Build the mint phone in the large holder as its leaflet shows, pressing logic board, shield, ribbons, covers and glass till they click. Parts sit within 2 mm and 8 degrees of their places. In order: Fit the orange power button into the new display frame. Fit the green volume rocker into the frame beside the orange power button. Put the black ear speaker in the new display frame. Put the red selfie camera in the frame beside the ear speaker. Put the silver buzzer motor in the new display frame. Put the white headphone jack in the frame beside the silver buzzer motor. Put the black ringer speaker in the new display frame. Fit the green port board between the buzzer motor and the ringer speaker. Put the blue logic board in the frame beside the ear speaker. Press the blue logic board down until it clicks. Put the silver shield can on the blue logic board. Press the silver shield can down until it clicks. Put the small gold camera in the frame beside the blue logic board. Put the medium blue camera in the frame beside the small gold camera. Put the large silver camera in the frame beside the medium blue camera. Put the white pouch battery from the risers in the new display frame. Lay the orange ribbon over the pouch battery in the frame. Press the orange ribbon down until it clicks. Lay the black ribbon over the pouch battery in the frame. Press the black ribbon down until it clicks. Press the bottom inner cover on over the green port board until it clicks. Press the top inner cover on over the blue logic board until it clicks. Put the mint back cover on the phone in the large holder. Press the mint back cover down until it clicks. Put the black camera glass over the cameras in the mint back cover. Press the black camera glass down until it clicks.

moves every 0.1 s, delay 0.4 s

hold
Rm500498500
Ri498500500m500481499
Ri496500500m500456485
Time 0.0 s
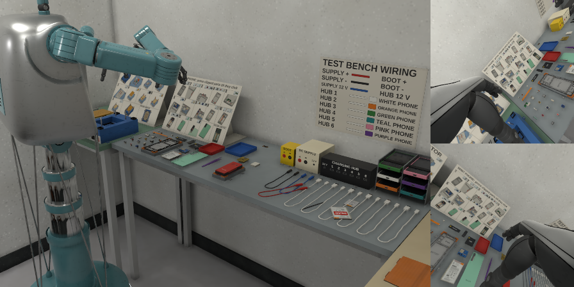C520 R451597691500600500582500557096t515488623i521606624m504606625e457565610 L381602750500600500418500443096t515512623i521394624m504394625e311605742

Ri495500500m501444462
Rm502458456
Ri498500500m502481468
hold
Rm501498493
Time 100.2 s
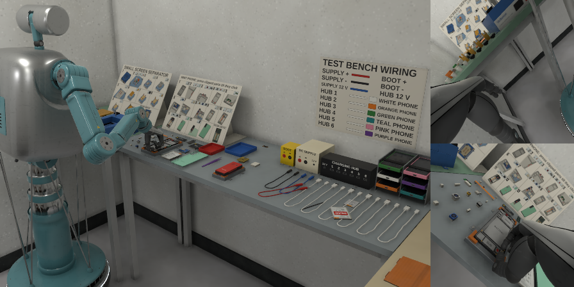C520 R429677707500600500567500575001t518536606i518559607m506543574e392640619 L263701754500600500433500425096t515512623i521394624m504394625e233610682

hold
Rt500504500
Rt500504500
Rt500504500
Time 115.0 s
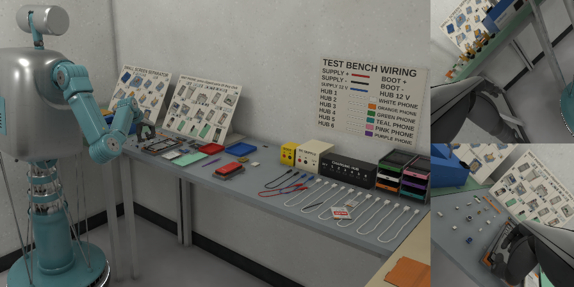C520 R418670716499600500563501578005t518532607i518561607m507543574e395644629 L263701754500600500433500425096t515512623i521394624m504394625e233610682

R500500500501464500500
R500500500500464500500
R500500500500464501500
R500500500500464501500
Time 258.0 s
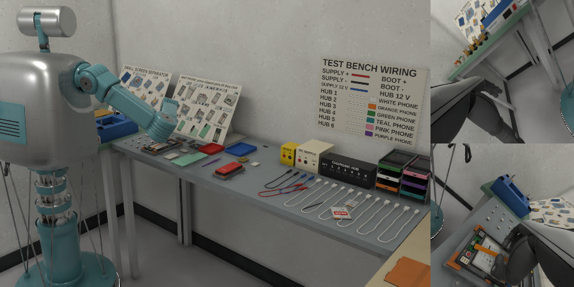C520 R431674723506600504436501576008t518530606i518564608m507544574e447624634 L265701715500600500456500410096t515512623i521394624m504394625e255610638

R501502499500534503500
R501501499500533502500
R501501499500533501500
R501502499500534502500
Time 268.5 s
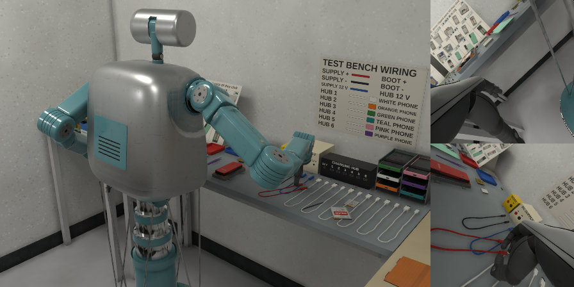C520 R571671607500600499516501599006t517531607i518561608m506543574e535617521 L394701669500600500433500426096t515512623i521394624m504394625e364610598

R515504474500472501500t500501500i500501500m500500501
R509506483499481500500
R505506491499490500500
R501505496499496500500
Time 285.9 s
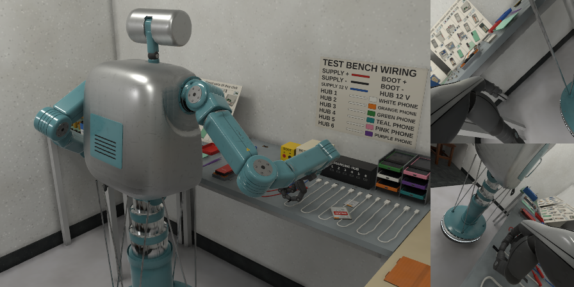C520 R559674582500600500423500564000t518538606i520551608m507544564e525625527 L389701674500600500433500426096t515512623i521394624m504394625e360610601

B493562501
B493565501
B492567502
B492568502
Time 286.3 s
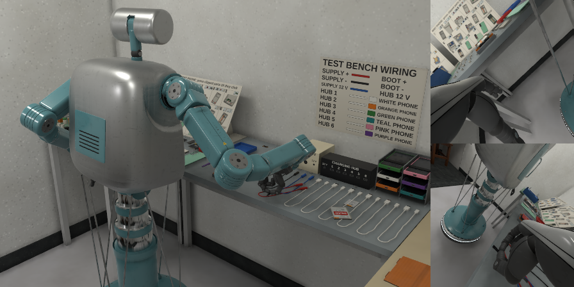C520 R541674595500600500423500564000t518538606i520551608m507544564e509625539 L371701686500600500433500425096t515512623i521394624m504394625e344610613

B492568501
B493567501
B493564502
B493560502
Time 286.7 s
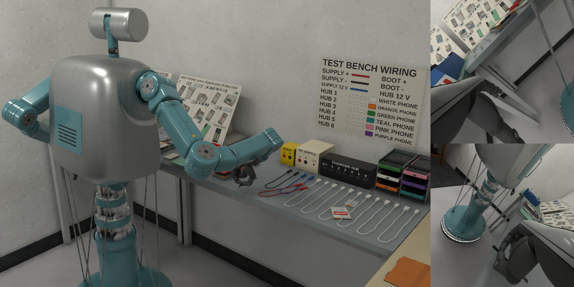C520 R518674612500600500423500564000t518538606i520551608m507544564e486625556 L347701703500600500434500425096t515512623i521394624m504394625e320610629

B494555501
B495550501
B495544501
B496536501
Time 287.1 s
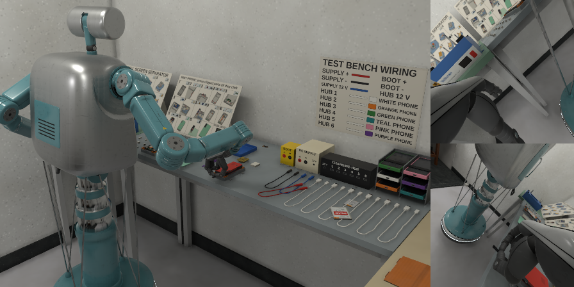C520 R494673630500600499423500563000t518538606i520551608m507544564e463625574 L323701720500600500434500425096t515512623i521394624m504394625e296610646

B497528500
B498519500
B499510500
hold
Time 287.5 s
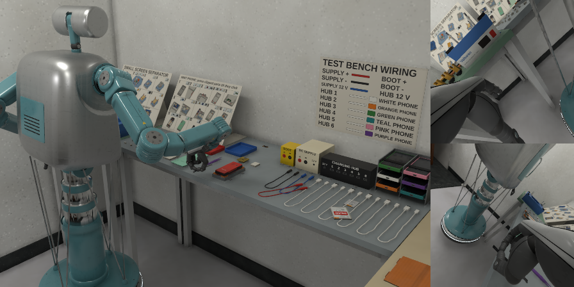C520 R476673643500600499422500563000t518538606i520551608m507544564e444625587 L305701732500600500434500425096t515512623i521394624m504394625e278610659

hold
hold
hold
hold
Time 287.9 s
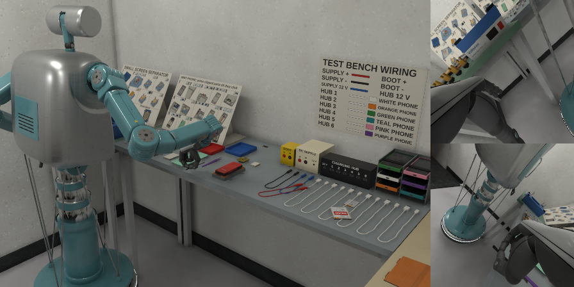C520 R471673647500600499422500563000t518538606i520551608m507544564e437625593 L299701736500600500434500425096t515512623i521394624m504394625e270610664

R498494503e503493496
R495488508e506487494
R487486519e505491497
R480489529
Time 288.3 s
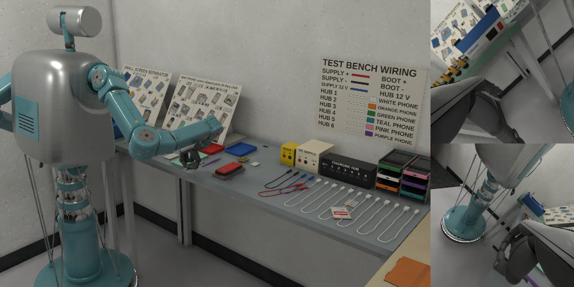C520 R471673647500600500422500563000t518538606i520551608m507544564e437625593 L300701736500600500434500425096t515512623i521394624m504394625e271610664

R479494533501500500500
R480498532
R480500531
R480500530
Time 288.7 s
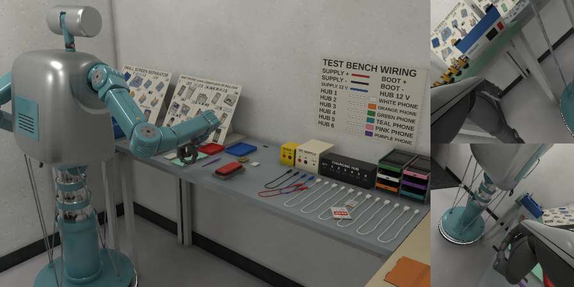C520 R467669653500600499422500563000t518538606i520551608m507544564e439622591 L300701736500600500434500425096t515512623i521394624m504394625e270610664

R480500530502499501500
R480500530
R480500531
R480500531
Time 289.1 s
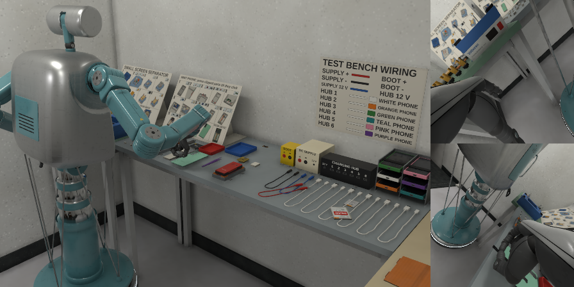C520 R458668666500600499422500563000t518538606i520551608m507544564e441624595 L300701736500600500434500425096t515512623i521394624m504394625e270610664

R480500530501500500500
R480499530
R480500531
R480500531
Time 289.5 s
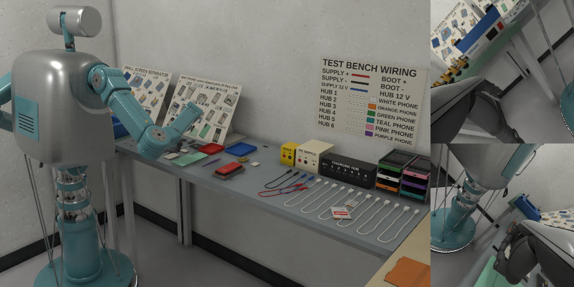C520 R450668679499600501422499562000t518538606i520551608m507544564e444628601 L300701736500600500434500425096t515512623i521394624m504394625e271610664

R480500530501500500500e497517528
R480500530502500500500e496517528
R480500530e496515529
R480501530
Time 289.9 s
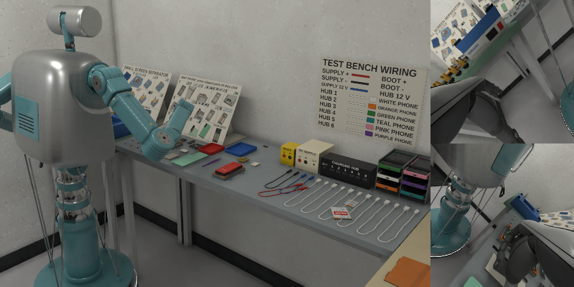C520 R441668692500600501422499562000t518538606i520551608m507544564e446634611 L300701736500600500434500425096t515512623i521394624m504394625e271610664

R480505531501500501500
R481509529
R488511518
R495511506
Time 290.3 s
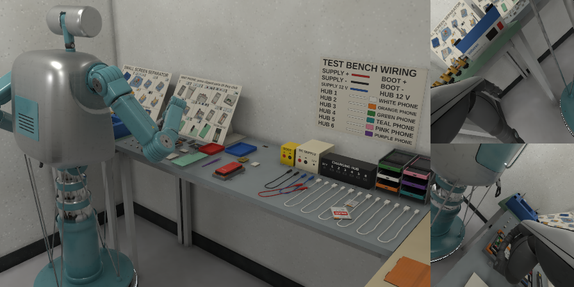C520 R433668705500600502422498562000t518538606i520551608m507544564e445640624 L300701736500600500434500425096t515512623i521394624m504394625e271610664

R499508500
hold
hold
hold
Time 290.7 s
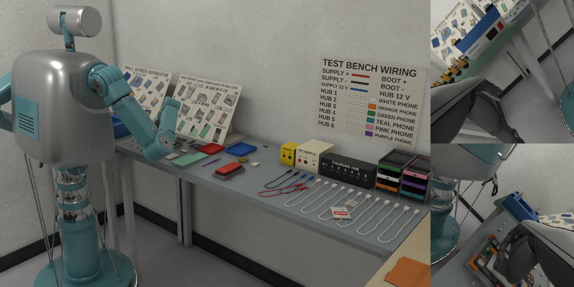C520 R426672715499600503422497562000t518538606i520551608m507544564e442645634 L300701736500600500434500425096t515512623i521394624m504394625e271610664

hold
hold
R501499500
hold
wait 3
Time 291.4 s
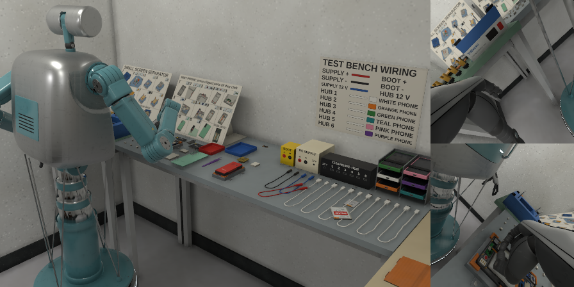C520 R426673715499600503422497562000t518538606i520551608m507544564e442645634 L300701736500600500434500425096t515512623i521394624m504394625e270610664

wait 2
R503506501500501500500
R505511502500502500500
R503510501
R500505500
R500502500
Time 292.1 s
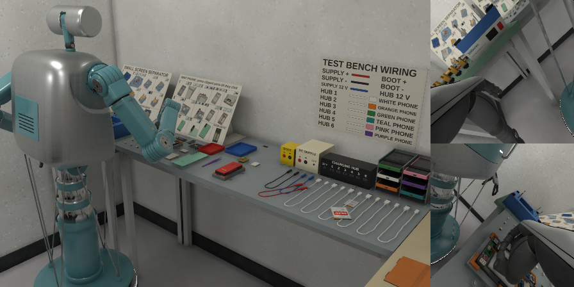C520 R426673715499600503422497562000t518538606i520551608m507544564e442645634 L300701736500600500434500425096t515512623i521394624m504394625e270610664

R500501500
R500501500
hold
hold
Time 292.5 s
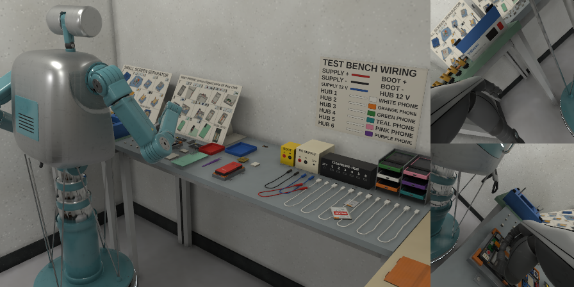C520 R428677716499600503423497563000t518538606i520551608m507544564e441646633 L300701736500600500434500425096t515512623i521394624m504394625e270610664

hold
hold
Rt500502499i500500499m500500502
Rt500498500i499506500m500500506
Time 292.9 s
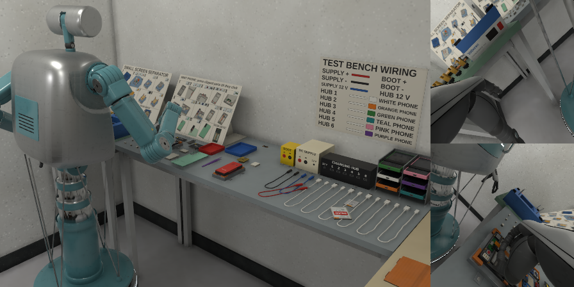C520 R428677716499600503423497563000t518538606i520551608m507544564e441646633 L300701736500600500434500425096t515512623i521394624m504394625e270610664

Rt500495501i499510500m500499509
Rt500493502i498510501
Rt500494501i498508501m499500505
Rt500495500
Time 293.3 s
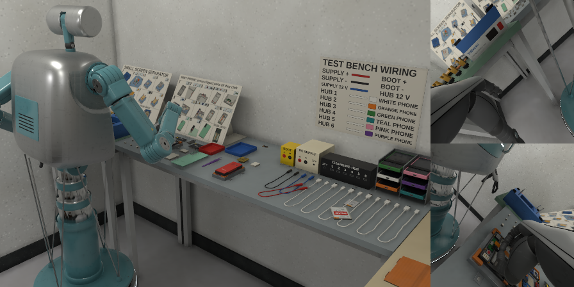C520 R428677716499600503423497563000t518538606i520552607m507544565e441646633 L300701736500600500434500425096t515512623i521394624m504394625e270610664

Rt500496500
hold
hold
Rt500500501
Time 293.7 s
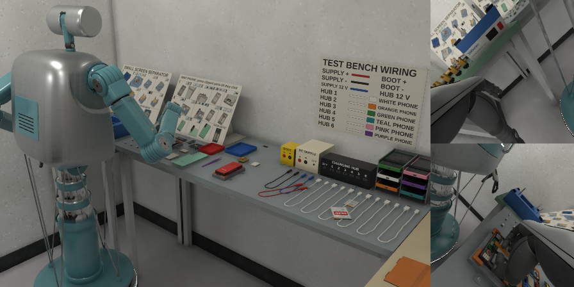C520 R427677716499600503423497563005t518532606i518562608m506544574e441646633 L300701736500600500434500425096t515512623i521394624m504394625e270610664

hold
Rt500501500
Rt500501500
R500498500i500499500
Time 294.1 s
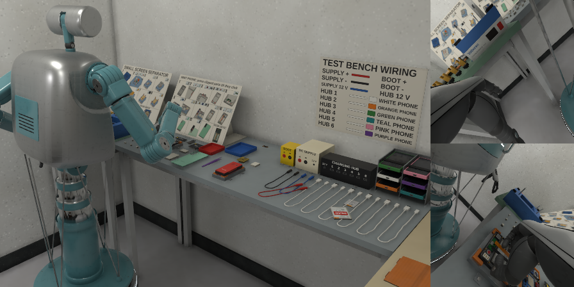C520 R428677715499600503423497563009t517530606i518563608m506544574e441646633 L300701736500600500434500425096t515512623i521394624m504394625e270610664

R500495500
R500492501t500501500
R500492501
R500494500
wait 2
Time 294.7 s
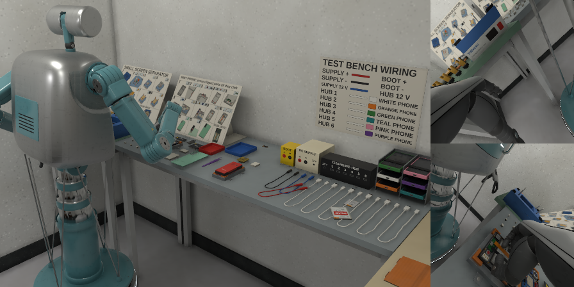C520 R428676715499600503423497563008t518531606i518563608m506544574e441645633 L300701736500600500434500425096t515512623i521394624m504394625e270610664

hold
R502500502500515500500t500496500i500504500
R504500503499529500500t499492500i499508500e483509486
R504499503499535500500e477511485
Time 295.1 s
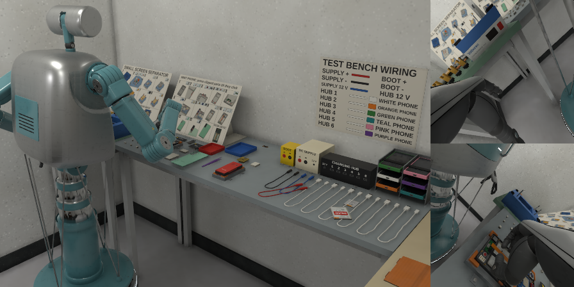C520 R428674716499600503423497563007t518531606i518563608m506544574e442645634 L300701736500600500434500425096t515512623i521394624m504394625e270610664

R505499503500535500500e475511488
R505499503500535500500e473511492
R505499503500535500500e471513497
R504499504499535500500e468513503
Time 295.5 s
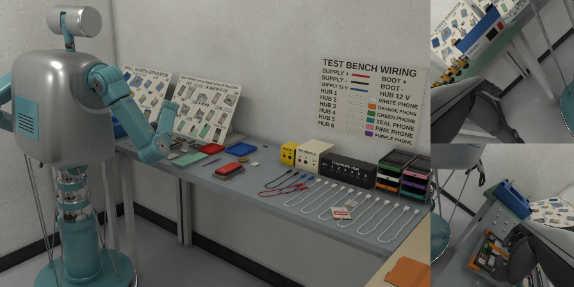C520 R428674716500600503437498578012t517528606i518566608m506544574e439647631 L300701736500600500434500425096t515512623i521394624m504394625e270610664

R504499504499535500500e466513508
R505499504500535500500
R505500503499536500500
R504499503499535500500e472508518
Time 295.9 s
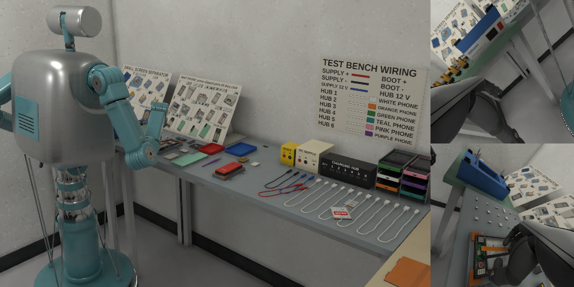C520 R431673718500600502491498600019t517524606i517571608m506544574e428651627 L300701736500600500434500425096t515512623i521394624m504394625e270610664

R503499503499533500500e489504516
R503500502499521499500
hold
hold
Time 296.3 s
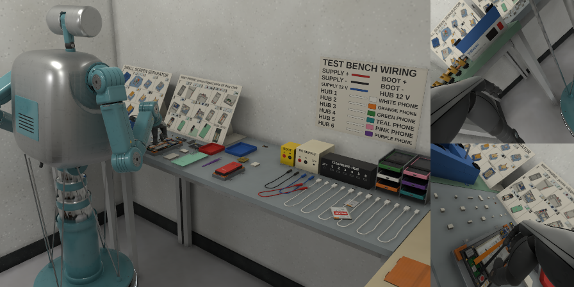C520 R433673719500600501542500591019t517524606i517571608m506544574e413656632 L300701736500600500434500425096t515512623i521394624m504394625e270610664

hold
hold
hold
hold
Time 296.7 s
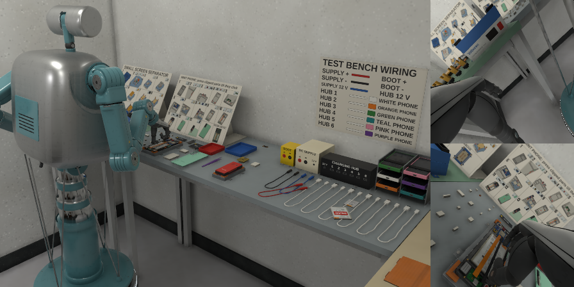C520 R434673720500600500563500577019t517524606i517571608m506544574e410658637 L300701736500600500434500425096t515512623i521394624m504394625e270610664

R499504501501499500500
R499509501
R499509501500499500500
R500506501500499500500
R501504500
R501504500
